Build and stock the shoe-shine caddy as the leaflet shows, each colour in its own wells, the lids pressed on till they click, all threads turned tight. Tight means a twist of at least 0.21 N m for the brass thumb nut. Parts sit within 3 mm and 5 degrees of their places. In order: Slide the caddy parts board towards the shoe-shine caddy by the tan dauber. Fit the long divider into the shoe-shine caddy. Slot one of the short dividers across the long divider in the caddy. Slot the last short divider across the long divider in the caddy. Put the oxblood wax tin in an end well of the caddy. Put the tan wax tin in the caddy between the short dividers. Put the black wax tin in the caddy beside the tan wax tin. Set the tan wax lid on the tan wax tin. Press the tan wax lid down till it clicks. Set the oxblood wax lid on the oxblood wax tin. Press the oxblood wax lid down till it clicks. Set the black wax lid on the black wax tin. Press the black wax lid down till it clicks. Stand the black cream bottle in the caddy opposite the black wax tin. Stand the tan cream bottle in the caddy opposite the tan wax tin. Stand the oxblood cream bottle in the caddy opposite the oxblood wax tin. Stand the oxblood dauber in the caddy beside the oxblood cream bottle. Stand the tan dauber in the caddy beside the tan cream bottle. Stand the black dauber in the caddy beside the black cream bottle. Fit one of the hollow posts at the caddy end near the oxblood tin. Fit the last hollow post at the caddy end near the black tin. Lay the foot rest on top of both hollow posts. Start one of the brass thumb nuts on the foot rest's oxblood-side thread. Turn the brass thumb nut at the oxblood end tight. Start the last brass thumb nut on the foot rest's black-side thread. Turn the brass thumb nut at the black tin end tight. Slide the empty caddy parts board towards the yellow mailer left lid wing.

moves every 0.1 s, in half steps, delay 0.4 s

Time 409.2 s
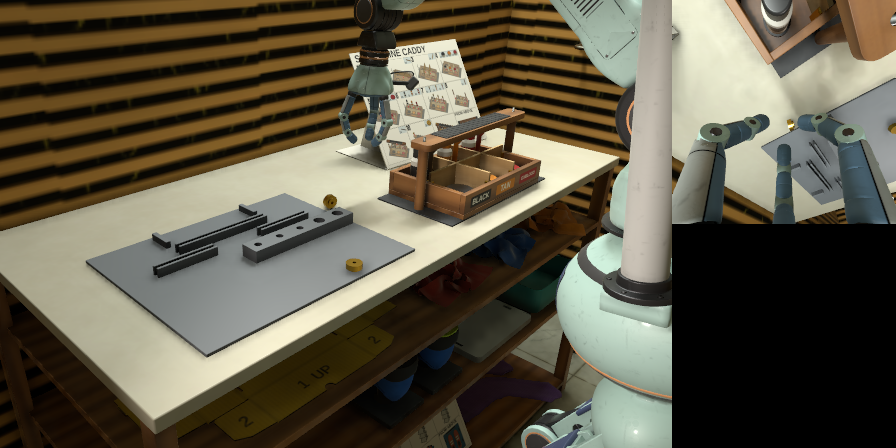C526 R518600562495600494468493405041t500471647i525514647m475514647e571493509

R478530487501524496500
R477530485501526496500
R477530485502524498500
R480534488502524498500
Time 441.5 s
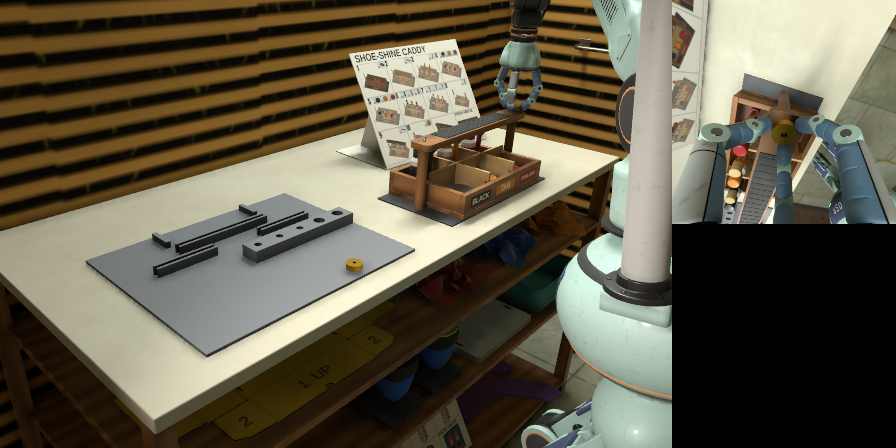C526 R610594613501600499563499423031t500476645i520512646m480512645e609500532

R500500500500392500500t500498501m498501501
R500500500500390500500
R500500500500390500500
R500500500500390500500
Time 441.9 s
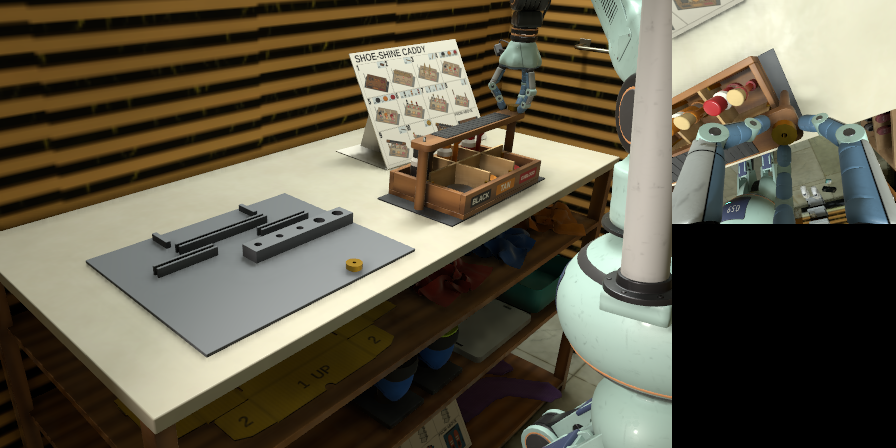C526 R610594613500600499599500485037t500474646i523514646m477513646e609500532

R500500500500390500500
R500500500500392500500
R500500500500390500500
R500500500498388500500
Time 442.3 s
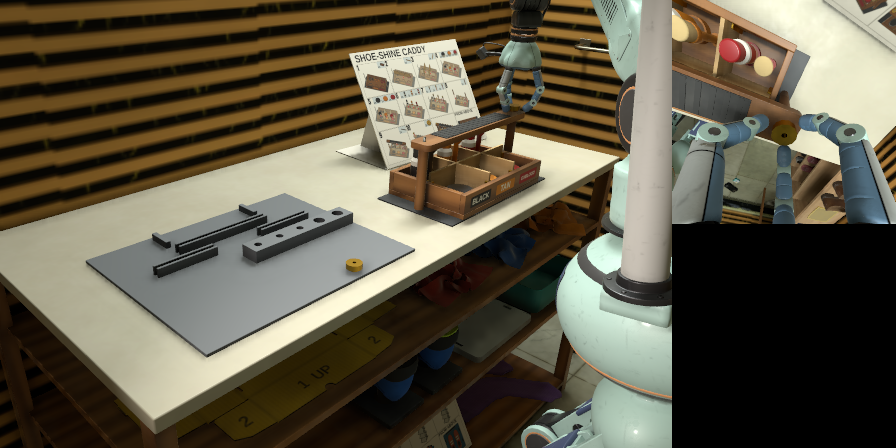C526 R610594613501600500571500571040t500472647i524514647m476514647e609499532

R500500500498390500500
R500500500500390500500
R500500500500390500500
R500500500500390500500
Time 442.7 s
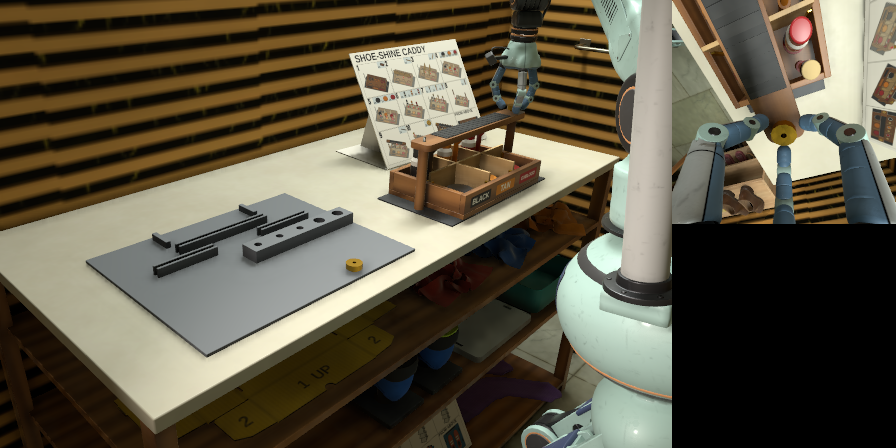C526 R610594613500600500506500600040t500472647i524514647m476514647e609499532

R500500500500392500500
R500500500500390500500
R500500500500390500500
R500500500500392500500
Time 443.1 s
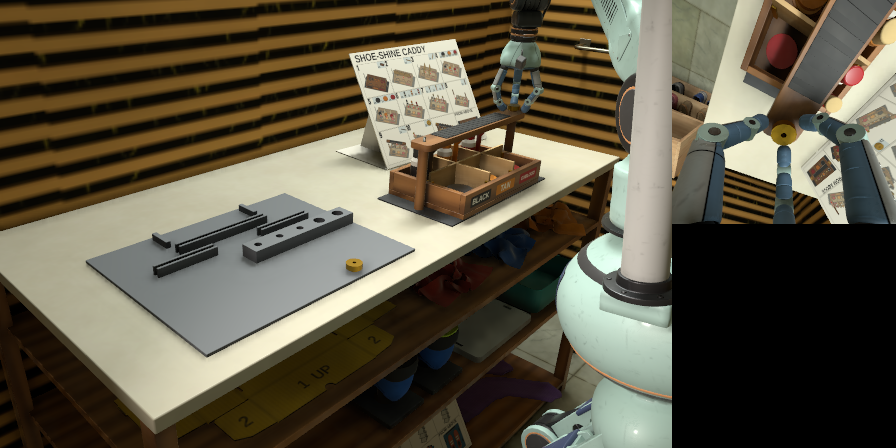C526 R610594613501600500423501564040t500472647i524514647m476514647e609499532

R500500500500388500500t500501500i499499500m501499500
R500500500500390500500t500505499i493496498m507496498
R500500500500392500500t500505500i496497500m504497500
R500500500500390500500t500505500i496498500m504498500
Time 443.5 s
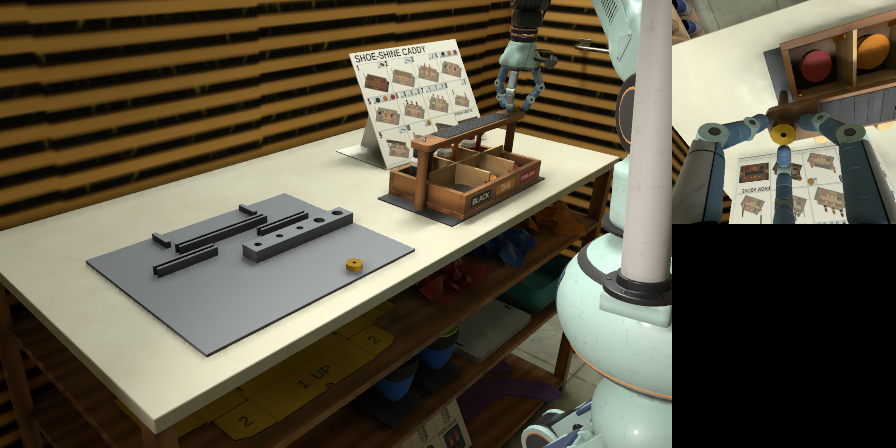C526 R610594613500600500401500487040t500472647i524514647m476514647e609499532

R500500500500400500500t500504501i498498501m503499501
R500500500500442500500t500504500i497498500m504498500
R500500500500480500500i496498500m504498500
Rt500500499i499500500m504497500
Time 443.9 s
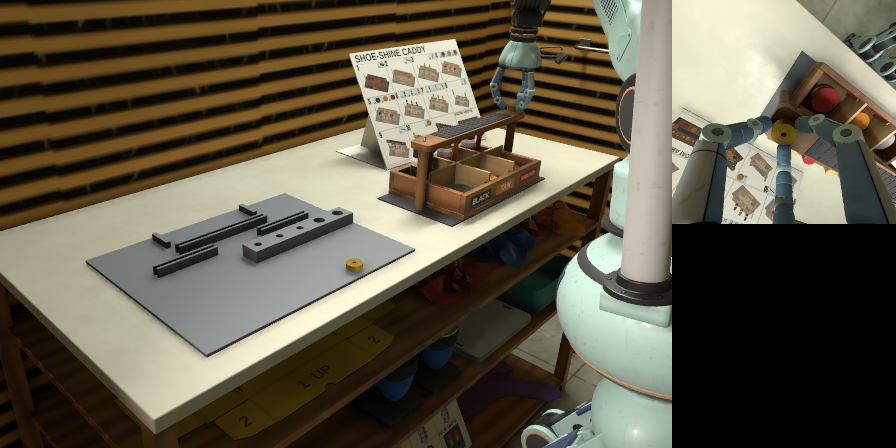C526 R610594613500600500435500424032t500475646i520512646m480512646e609500532

Rt500507497i492495496m507496496
Rt500516492i482489489m518490489
Rt500522490i475485484m524486484
R500500500500512500500t500521490
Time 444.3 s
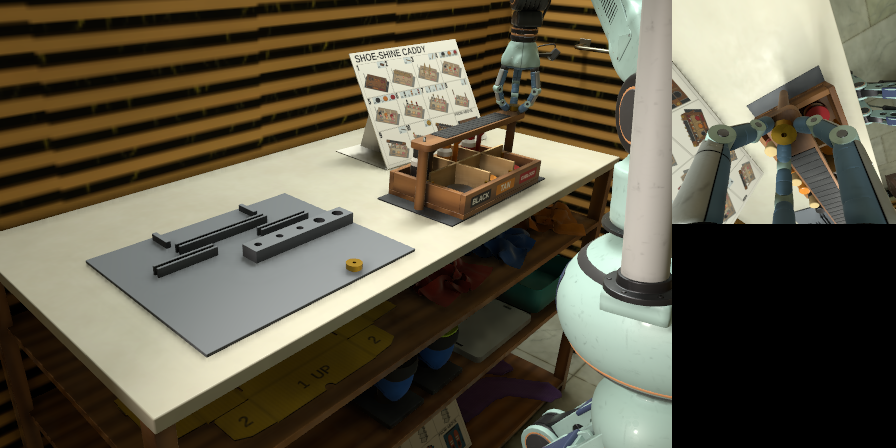C526 R610594613500600499477499403026t500478647i518511647m482510647e610500532

R500498500500552500500m524486485
R500498498500590500500t500521490i475486484m524486484
R500498498500606500500i474487484m524484484
R500498500500608500500t500522488i471487482m525483482
R500498500500610500500
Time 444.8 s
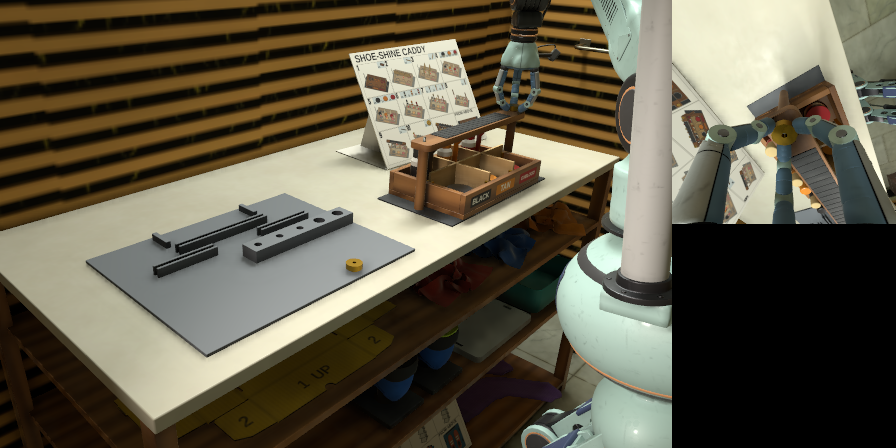C526 R610594613500600499473499404023t500480646i517509646m484510646e609500532

R500498500500610500500m525482482
R500498500498610500500
R500498500498610500500
R500498500500612500500
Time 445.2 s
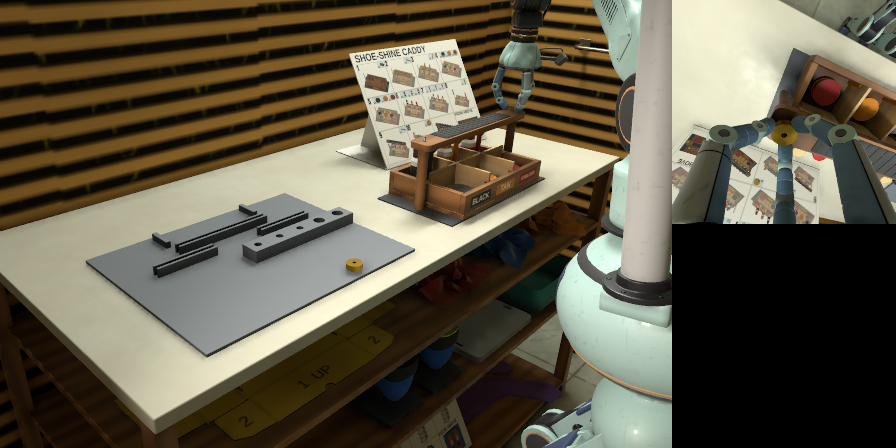C526 R610594613500600500415500447022t500481646i518508646m485511646e610499532

R498498500500610500500
R500498500500610500500i471488481
R500500500500610500500
R500498500500610500500
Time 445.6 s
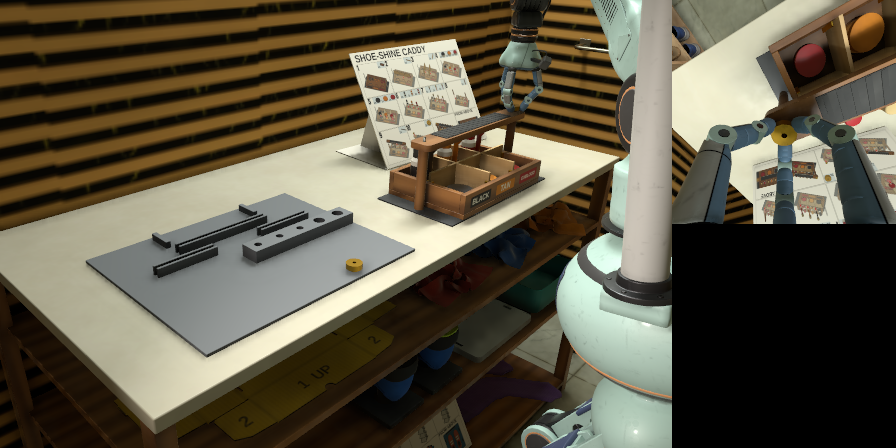C526 R610594613500600499404501527022t500481646i517508646m485510646e610500532

R500498500500610500500
R500500500500612500500
R500500500500610500500
R500498500500608500500i471488482m525481481
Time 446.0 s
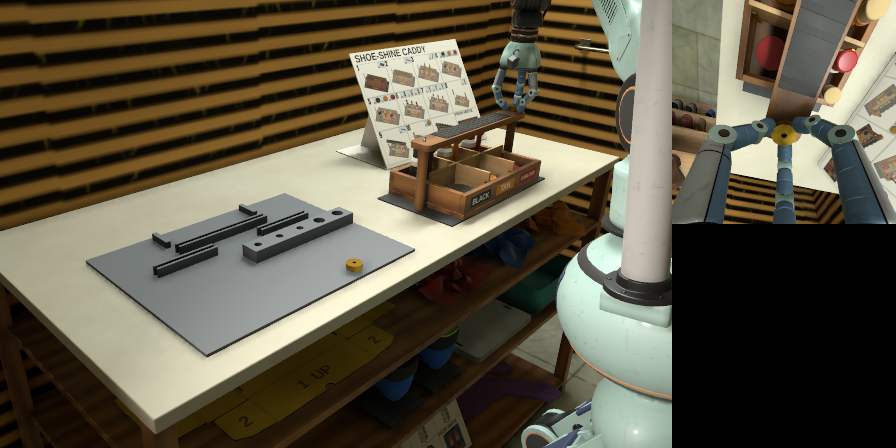C526 R610594613500600499455501589022t500481646i517508646m484510646e610500532

R500498500500610500500
R500500500500612500500
R500500500500612500500
R500498500500610498500
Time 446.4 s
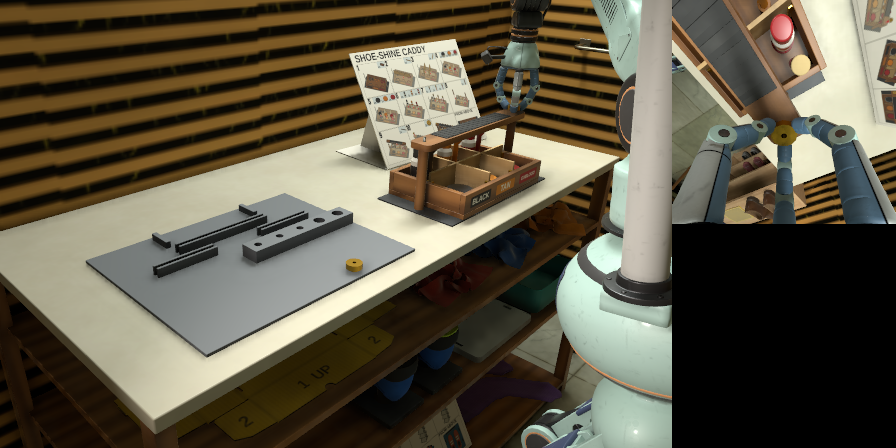C526 R610594613500600499536501593022t500481646i517509646m484510646e610500532

R500500498500610498500
R500500498500612500500
R500500498500612500500
R500500498500612500500
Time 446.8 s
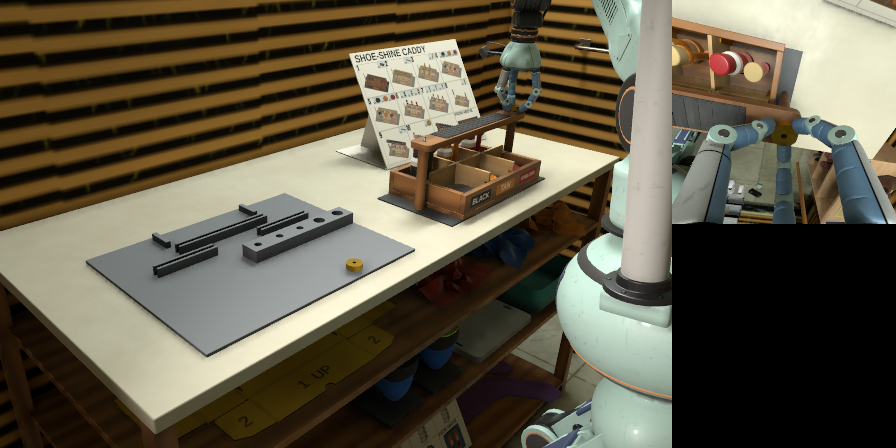C526 R610594613500600500593500536022t500481646i516509646m483510646e610500532

R500500498500612500500
R500500498500610500500
R498500500500598500500
R498500500500560500500
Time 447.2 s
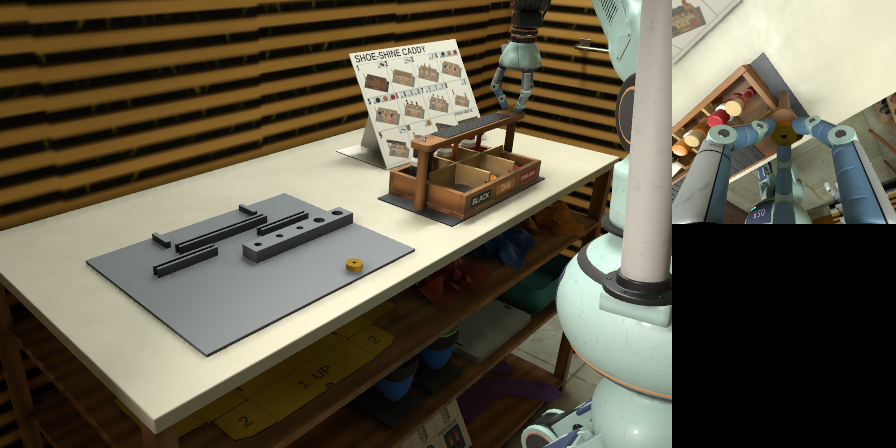C526 R610594613500600499594499465022t500481646i516509646m484510646e609500532

hold
hold
Rt500521489i473488483m525483482
R500498498500500500500t500510496i486494494m513491493
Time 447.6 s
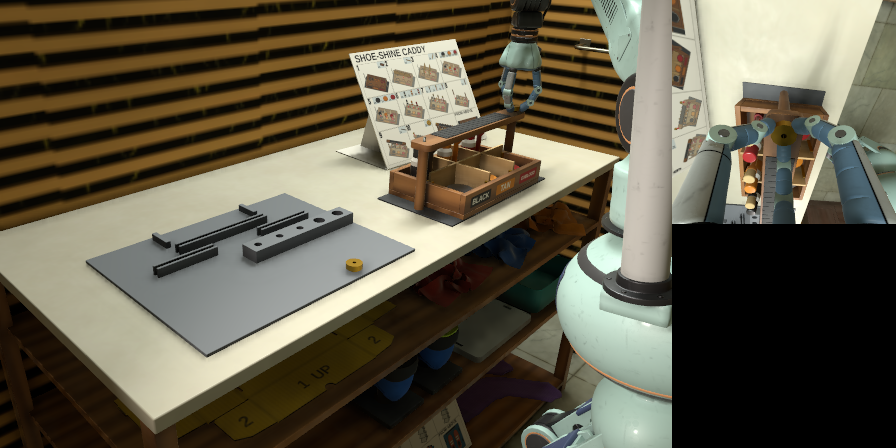C526 R610594613500600500530500405022t500481646i516509646m484510646e610500532

Rt500499500i500500501m500500501
Rt500498500i502501500m498501500
Rt500497500i503502500m497502500
Rt500498499i502502499
hold
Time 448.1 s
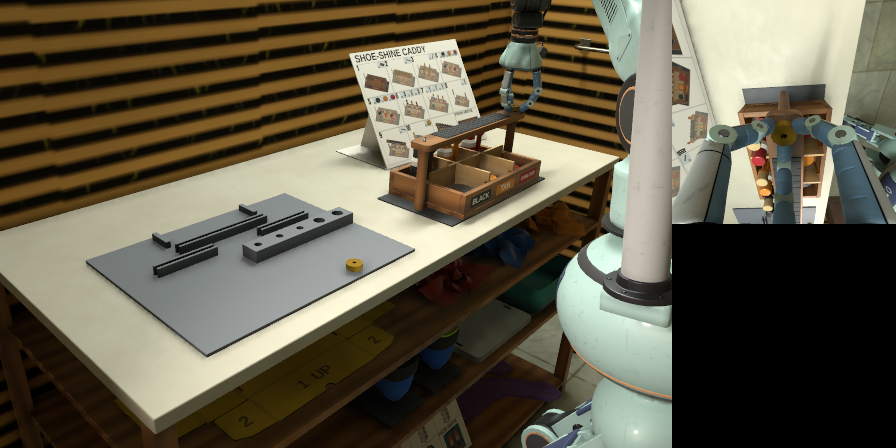C526 R610594613500600500521500402022t500480646i516509646m483510646e610500532

hold
Rt500499500i502501500m498501500
R500500500500472500500t500496501i504503501m496502500
R500500500500426500500t500496501m496502500
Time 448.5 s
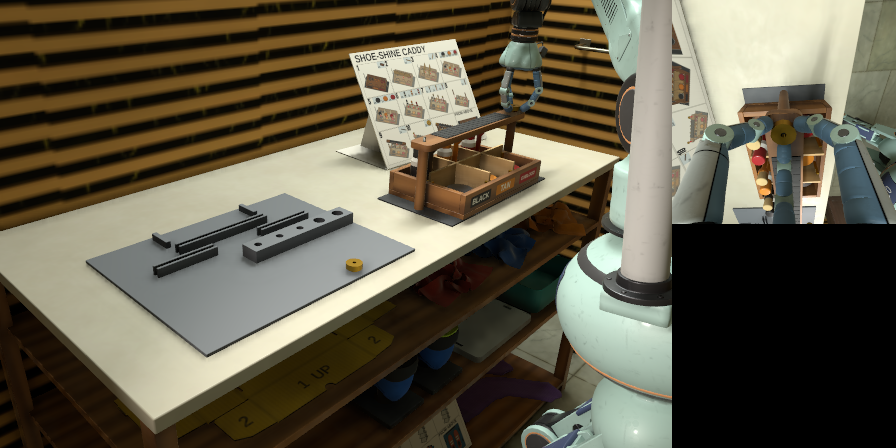C526 R610594613500600500522500402029t500477646i520511646m481511646e610499532

R500500500500398500500
R500500500500390500500t500498500i502501500m498501500
R500500500500390500500
R500500500500390500500
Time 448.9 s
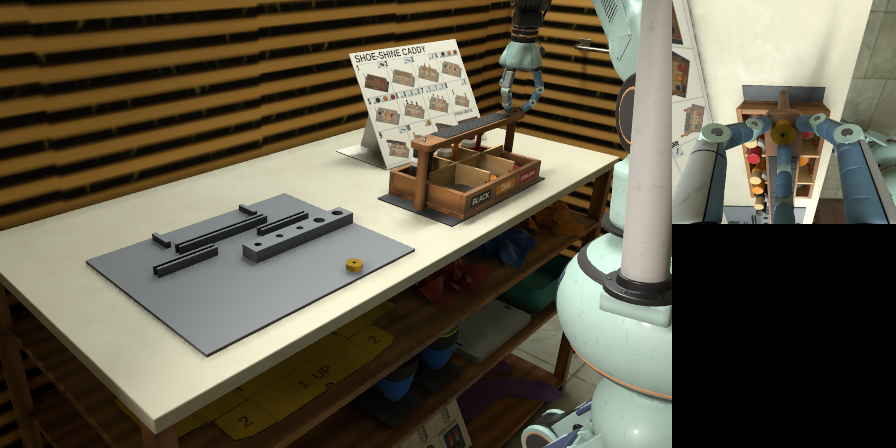C526 R610594613500600500537500407035t500474646i522513646m478513646e610499532

R500500500500390500500
R500500500500392500500
R500500500500390500500
R500500500500388500500
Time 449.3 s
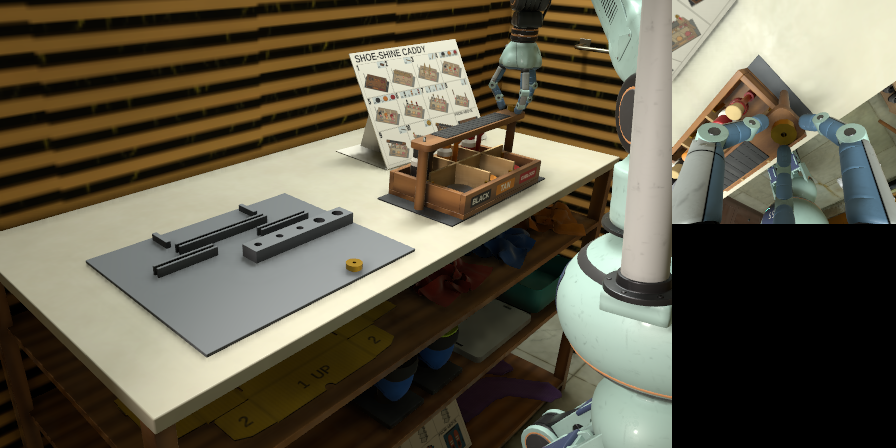C526 R610594613500600500589499454040t500472646i524514647m476514646e609499532

R500500500500390500500
R500500500500390500500
R500500500500390500500
R500500502500390500500
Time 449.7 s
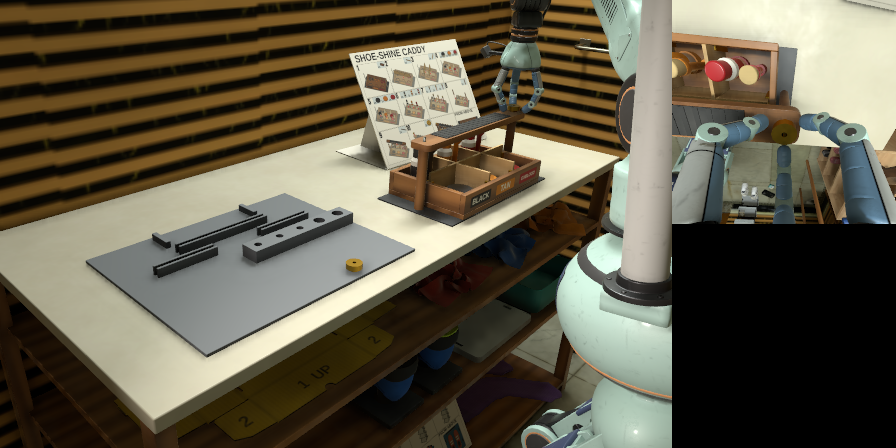C526 R610594613501600500590500545041t500471646i525514647m476514646e609499532

R500500502498390500500
R500500500498392500500
R500500500500390500500
R500500500500388500500
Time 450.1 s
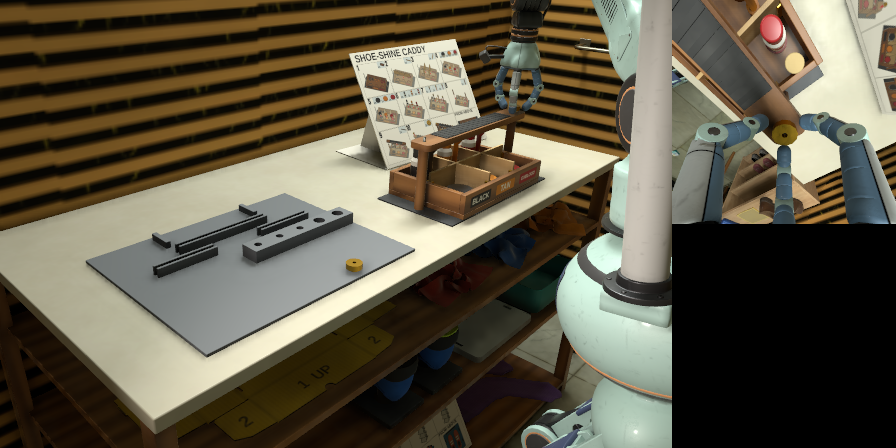C526 R610594613500600500527500596041t500471646i525514647m476514646e609499532

R500500498500388500500
R500500500500392500500
R500500500500390500500
R500500500500390500500
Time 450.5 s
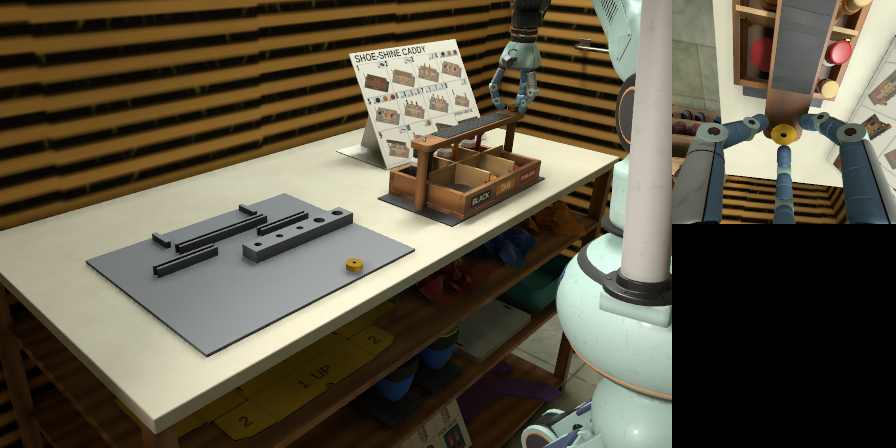C526 R610594613500600500447500585041t500471646i525514647m476514646e609500532

R500500500500392500500
R500500500500392500500t500501500i499500500m501500500
R500500500500390500500t500503499i496498499m503498499
R500500500500388500500t500509497i488493495m512493495
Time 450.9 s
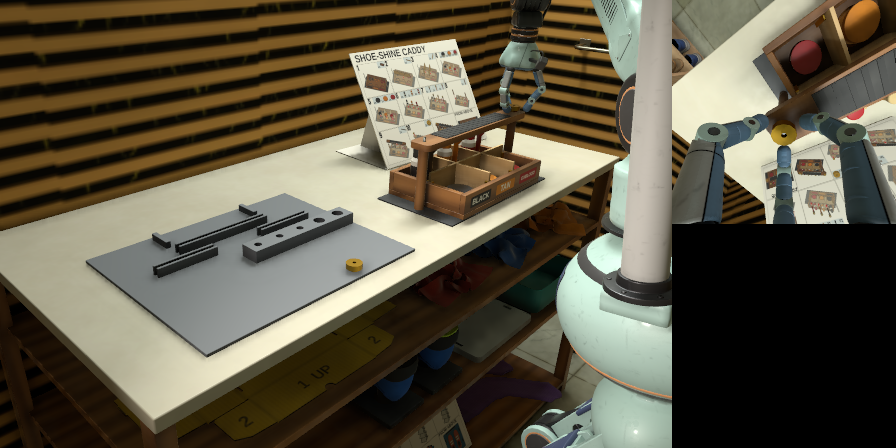C526 R610594613500600500402500517041t500471646i525514647m476514646e609499532

R500500500500392500500t500504500i496498500m504498500
R500500500500390500500t500502501i498499501m502499501
R500500500500418500500t500496502i504502502m496502502
R500500500500464500500t500508497i490494496m510494496
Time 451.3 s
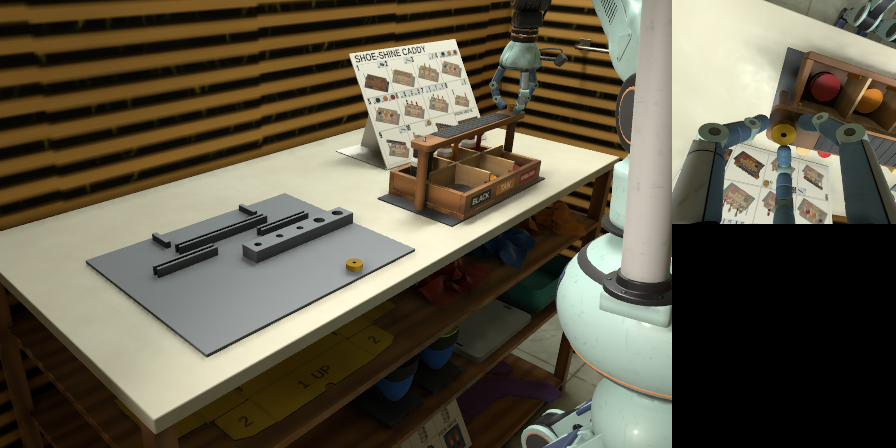C526 R610594613500600500421500439037t500473646i523513646m477513646e610499532

Rt500518492i479487488m521487488
Rt500504501i497498501m499500501
Rt500502499i496497498m505497498
Rt500511495i485491492m515491492
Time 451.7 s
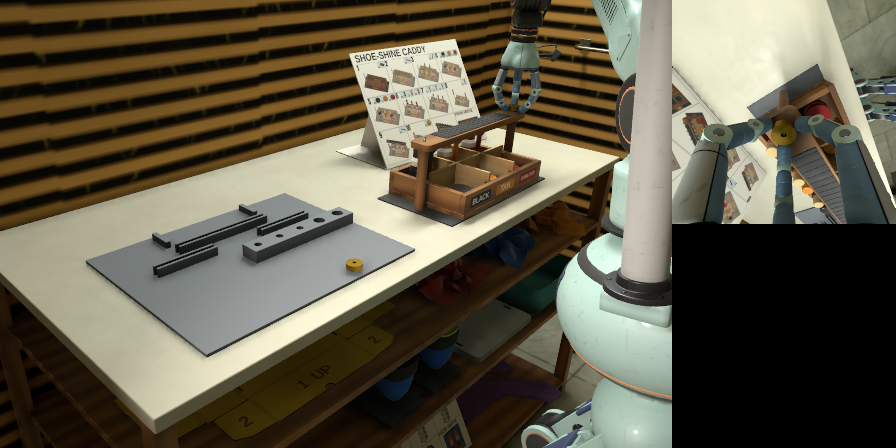C526 R610594613500600499476499403031t500476646i520512646m480512646e610500532

Rt500520489i474485482m526485483
R500500500500528500500t500520489m526485482
R500500500500572500500m525485483
R500500500500598500500t500519490
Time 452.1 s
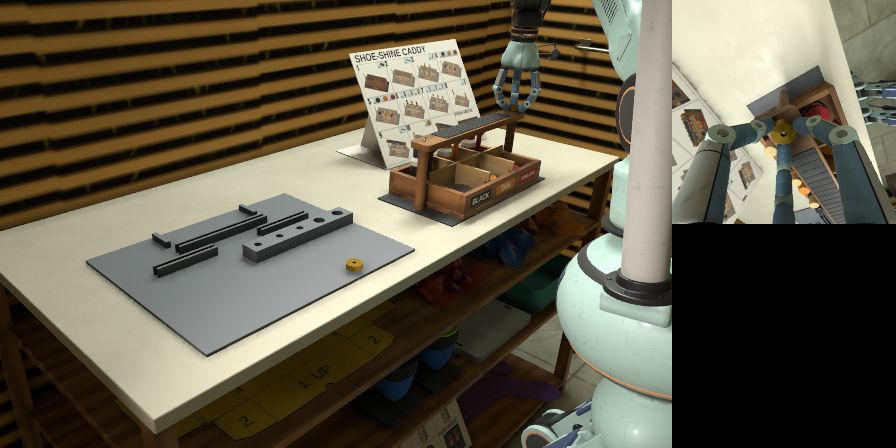C526 R610594613500600499477499403025t500479646i517510646m482510646e610500532

R502500500500604500500
R502500500500604500500
R500500500500606500500
R500500500498606500500
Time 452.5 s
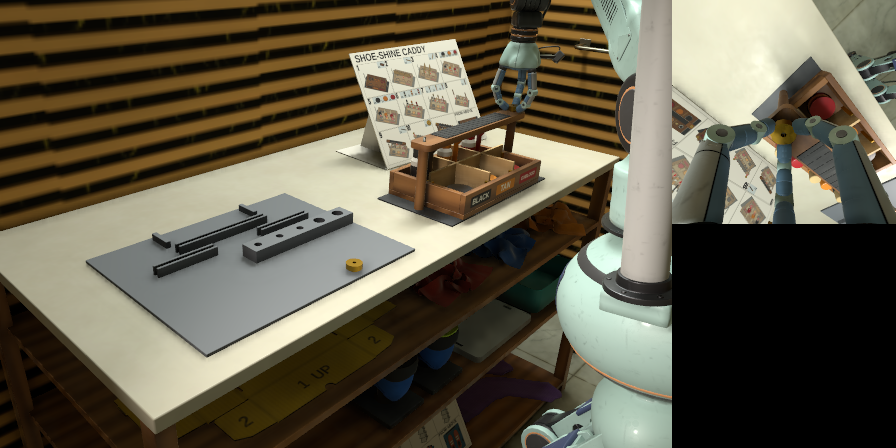C526 R610594613500600499444500417022t500480645i516510645m484510645e609500532

R502500498498606500500
R502500498500606500500
R500500498500606500500
R500500498500606500500
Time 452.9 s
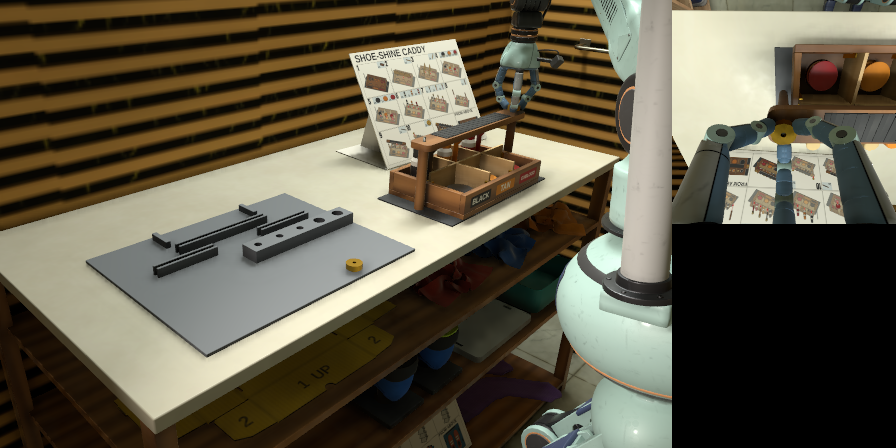C526 R610594613500600500404500472022t500480645i516510645m484510645e610500532

R500500498500608500500
R500500498500606500500
R500500498500606500500
R500500498500606500500
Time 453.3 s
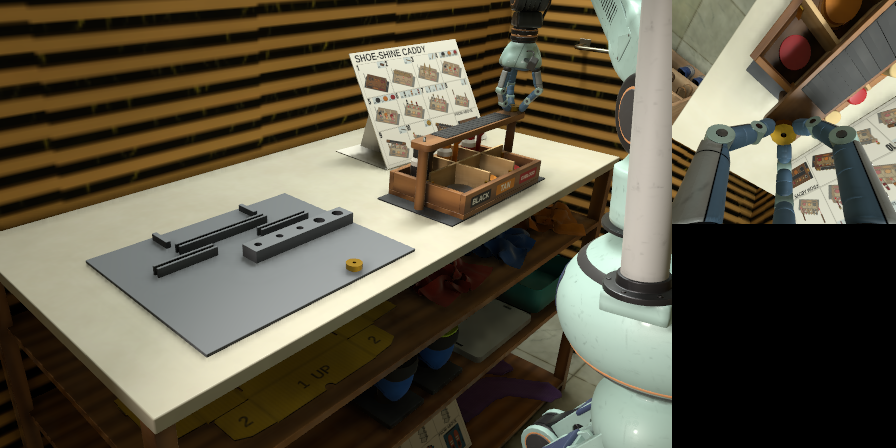C526 R610594613500600500419500558022t500481645i516510645m484510645e610500532

R500500498500606500500
R498500498500604500500
R498500498500606500500
R498500500500608500500
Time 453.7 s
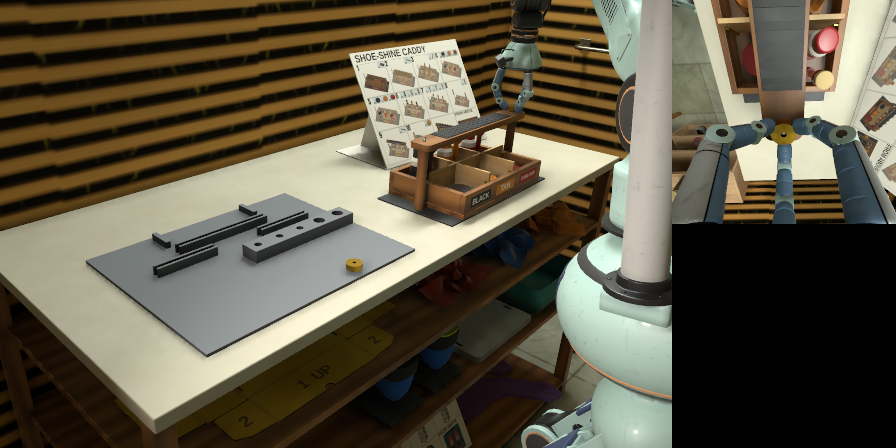C526 R610594613500600500486500599022t500481645i516509645m484510645e610499532

R498500502500608500500i472489483m521483485
R496500501500606500500
R497500504500606500500i469492482m518482485
R500500502500584500500i468493482m517480485
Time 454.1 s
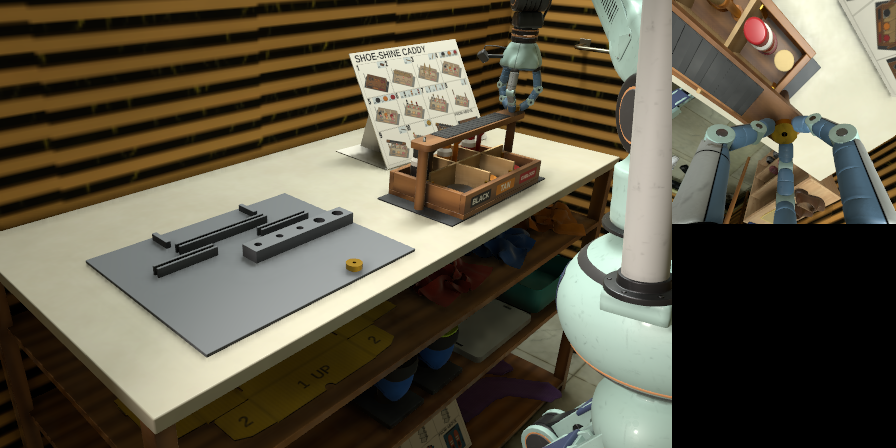C526 R610594613501600500561500579022t500480645i519507645m486511644e610499532

R500500498500550500500t500515493i473500487m513478488
R500498498502530500500t500517491i471502485m514474485
R500498498500524500500t501518490i469503484m514471484
R500500500500498500500i468505485m513470484
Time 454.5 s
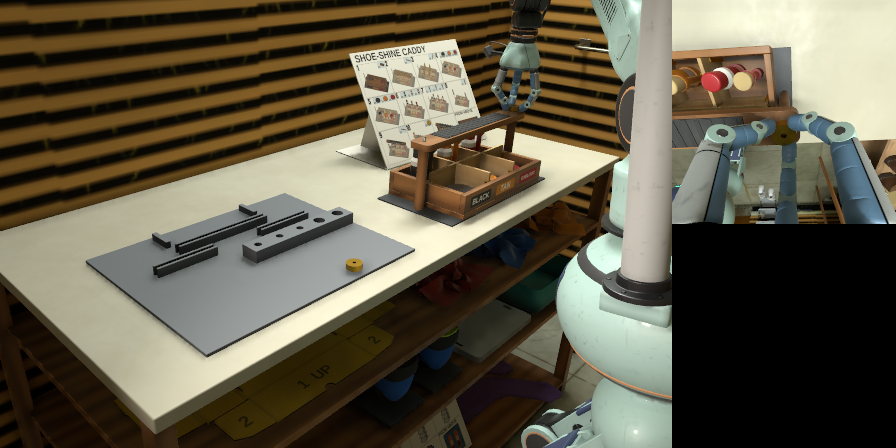C526 R610594613501600499598500522022t500481645i519503644m488515644e609500532

Rt501518491m513469484
hold
Rt501518491i470504485m517471483
hold
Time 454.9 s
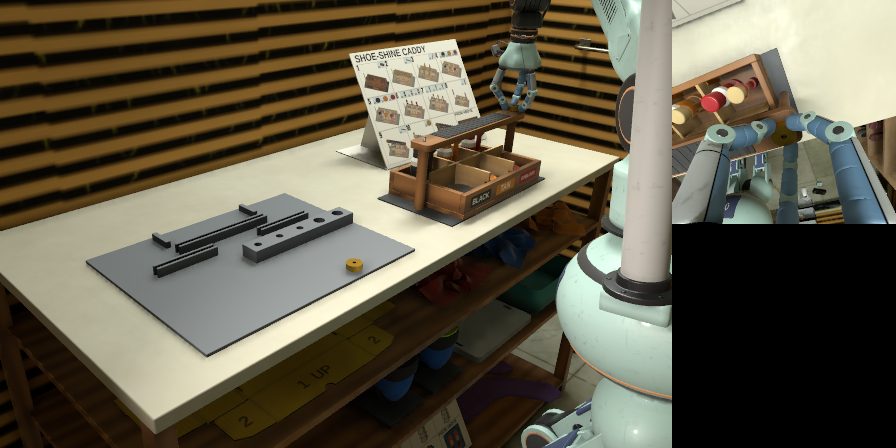C526 R610594613500600499600500493021t500481645i518501644m488516644e609500532

R499500494
R499500494500510500500
R499500494500524500500t501517491i471504485m519472482
R499500494500530500500
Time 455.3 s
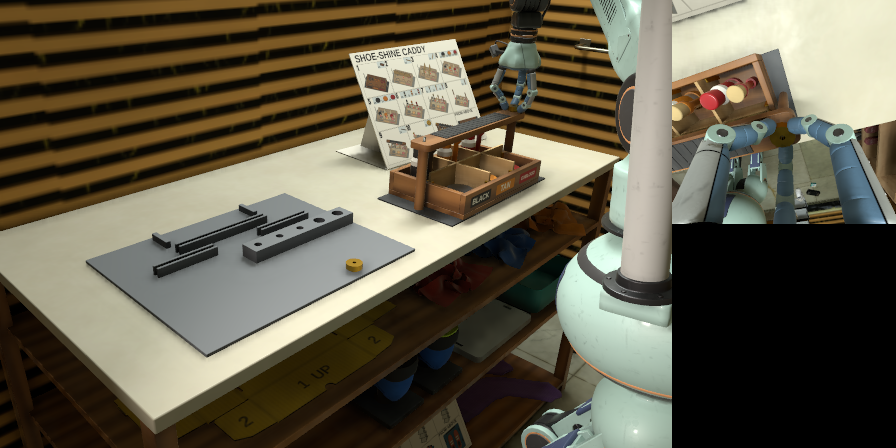C526 R610594614500600500600500498021t500481645i515504644m483512645e610500532

R499500494500532500500t501517491i470506485m519471481
R500500498500500500500
Rt501517491m518469481
hold
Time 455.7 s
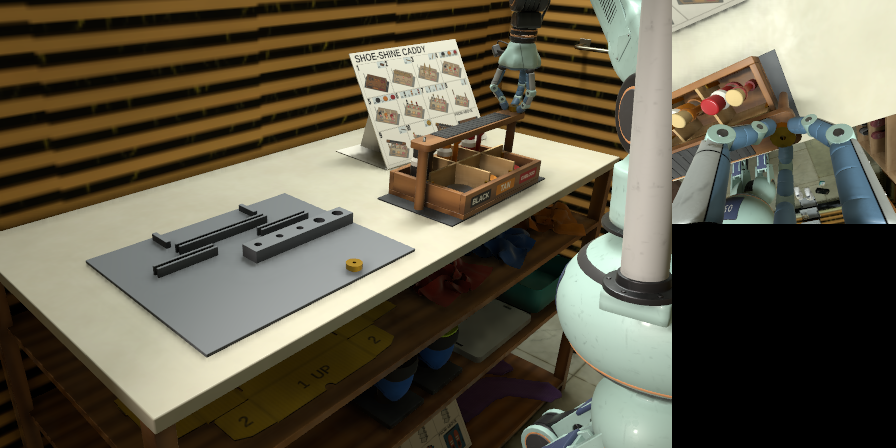C526 R610594614501600500600499490021t500482644i516504644m483512645e609500532

hold
hold
R500500500500500500500
hold
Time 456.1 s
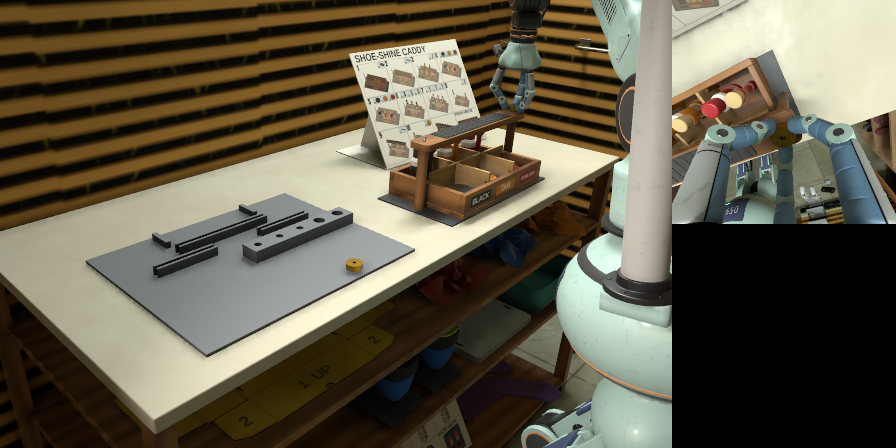C526 R610594614501600500599499486021t500481644i516504644m483512645e609500533

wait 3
R500500500500500500500
Rt501517491i471506486m519470480
hold
hold
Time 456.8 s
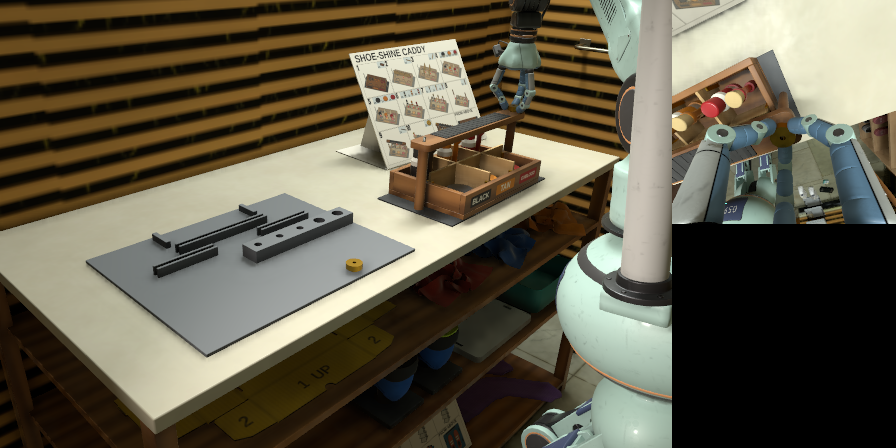C526 R610594614501600500599499487021t500481644i515504644m482512646e609500533

Rt501511495i481499491m515479488
Rt500503499i495501499m504495498
Rt500498500i501501500m499501500
Rt500498500i501502500m498501500
hold
Ri500502500
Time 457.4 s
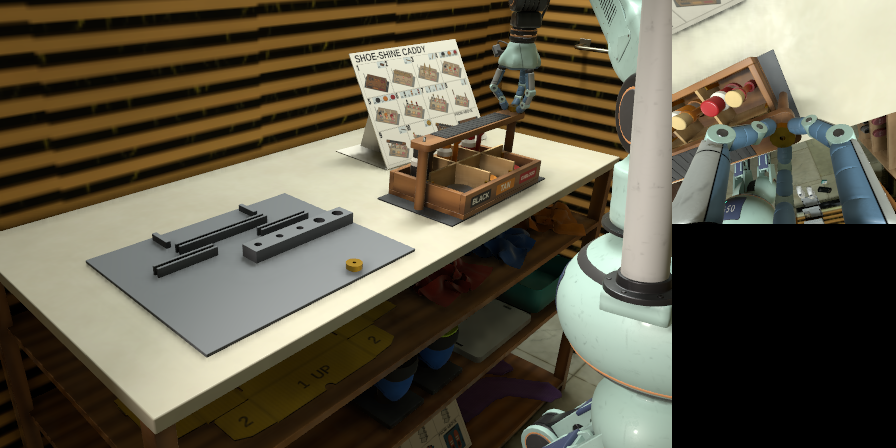C526 R610594614501600499599499488021t500481644i515505644m482512646e609501533

R500494500500502500500m499499500
R500478498500504500500
R499464494t500495500i506506500m495501500
R495458485500498500500t500494501i507507501
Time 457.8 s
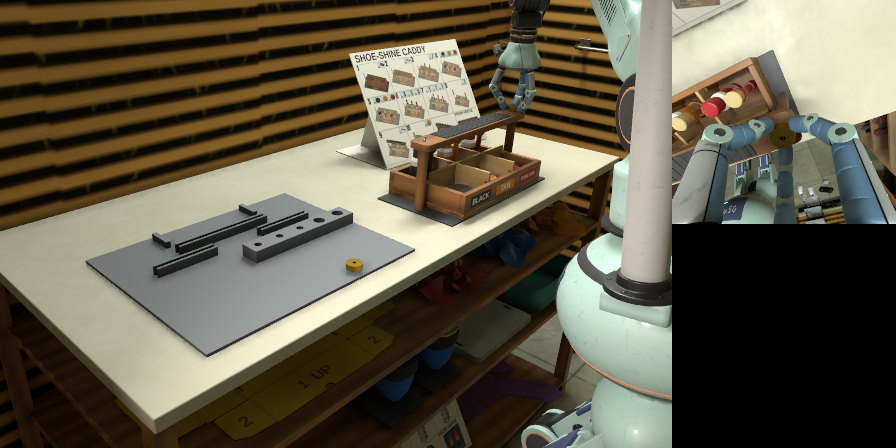C526 R610594614501600500599499487027t500479645i518505644m480514646e609500533

R490464471500490500500t500494501
R484480450500478500500t500496502i504504502m498501501
R478498430500468500500t500497501i502503501
R473510423500464500500i501502501
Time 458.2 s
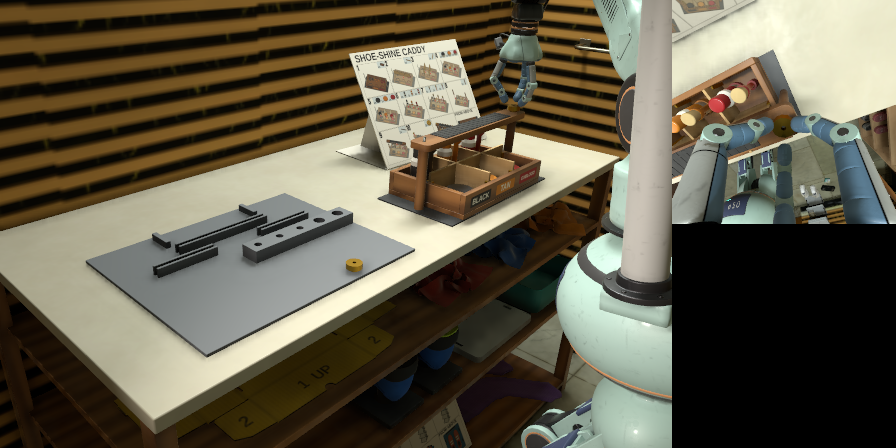C526 R610589613501600500599499486032t500476645i520508645m478514646e609498531

R471516421500462500500
R471518423500462500500
R471518423498464500500
R471518423498464500500
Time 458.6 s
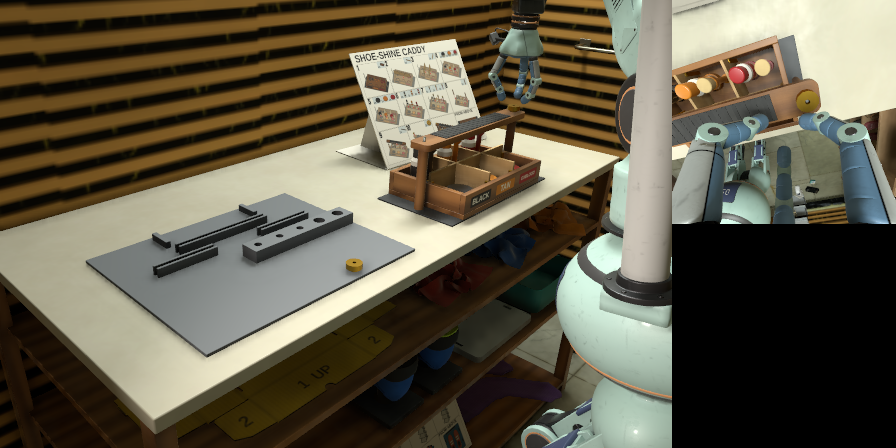C526 R606586601501600500600499504042t500471647i525514646m475515647e608489523

R471518425498462502500
R469518424498464502500
R468518426500464500500
R466518426500462500500
